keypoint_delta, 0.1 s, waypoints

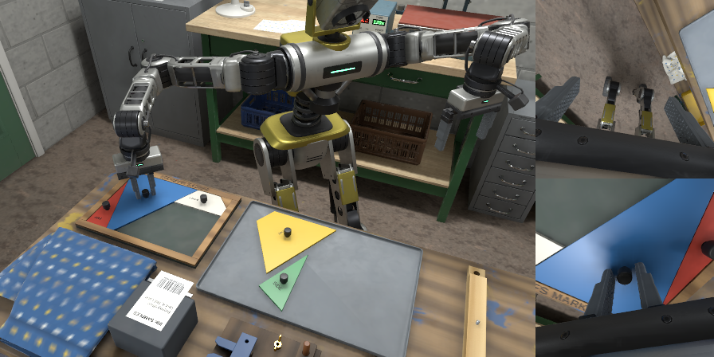R -314 737 842, 0 100 0, -92 0 -38, 28. L 442 536 803, 0 100 0, -92 0 -39, 110. Base. Camera 1627, 1 63 77, 100 -1 0

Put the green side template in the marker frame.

R510480500511500505489500495 L500500500 B501500500
